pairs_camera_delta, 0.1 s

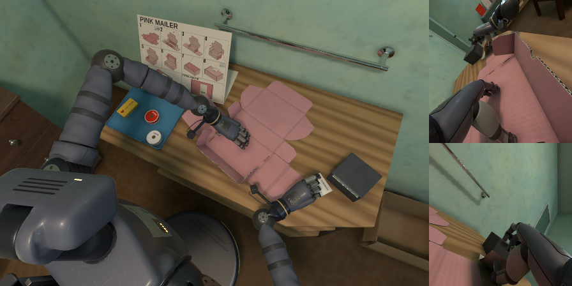R 341 138 883, 76 -18 63, 40 -64 -66, 29, tips 16 16 107, 16 78 108, 6 44 74, -10 40 66, -21 39 60. L 68 -13 1029, 21 31 93, -83 -44 33, 96, tips 16 10 122, 21 -106 124, 4 -107 125, -13 -107 122, -28 -104 102. Base. Camera 945, -12 -42 -90

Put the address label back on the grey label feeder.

R: position x=+0 y=+0 z=+0 grip=+1 thumb thumb_x=+0 thumb_y=-1 thumb_z=+0 index index_x=+0 index_y=+0 index_z=+0 middle middle_x=+0 middle_y=+0 middle_z=+0 ring ring_x=+0 ring_y=+0 ring_z=+0 little little_x=+0 little_y=+0 little_z=+0 | L: position x=+0 y=+2 z=+3 rotation rx=-0.4 ry=+0.3 rz=+0.0 grip=-9 thumb thumb_x=+1 thumb_y=-3 thumb_z=+1 index index_x=+0 index_y=+0 index_z=+0 middle middle_x=+0 middle_y=+2 middle_z=+0 ring ring_x=+0 ring_y=+1 ring_z=+0 little little_x=+0 little_y=+1 little_z=+0 | base forward=+0 left=+0 turn_left=+0.0
